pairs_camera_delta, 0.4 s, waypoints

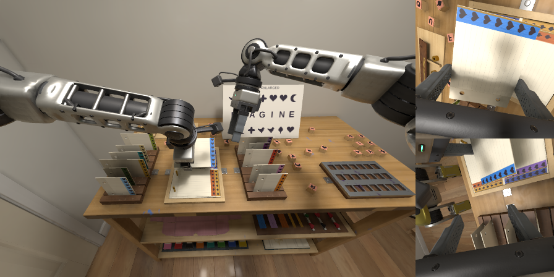R 77 -14 411, -22 93 28, 1 -29 96, 71. L -61 44 455, -1 38 93, 2 93 -38, 99. Base. Head -2 40. Camera 430, 0 -76 -65

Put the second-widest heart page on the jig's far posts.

R: position x=+20 y=+21 z=-9 rotation rx=+14.9 ry=+2.8 rz=-7.5 grip=+39 | L: position x=-10 y=-4 z=+36 rotation rx=-15.6 ry=+0.3 rz=-0.3 grip=-5 | base forward=+0 left=+0 turn_left=+0.0
